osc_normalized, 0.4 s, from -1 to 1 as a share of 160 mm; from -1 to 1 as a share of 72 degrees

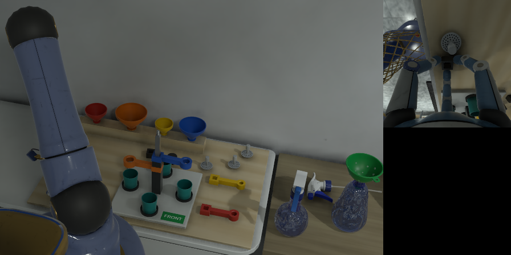R 361 174 30, 0 -1 -100, 87 -50 1, 29, tips 0 -22 147, 20 12 147, -20 11 147. Base. Camera -650 -339 1140, 77 15 -62, 23 -97 5

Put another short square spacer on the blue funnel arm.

[0.000, 0.000, 0.000, 0.000, 0.000, 0.000, 0.89, 0.000, 0.038, -0.036, -0.069, -0.041, -0.054, 0.054, -0.038, -0.045, 0.000, 0.000, 0.000]
